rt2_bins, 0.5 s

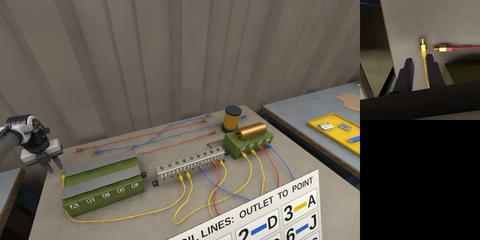R 820 287 69, 0 0 -100, 19 -98 0, 23. Base. Camera 251 -32 629, 74 -30 -61, -37 -93 0

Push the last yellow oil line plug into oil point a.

0 127 124 103 128 126 112 202 128 128 128
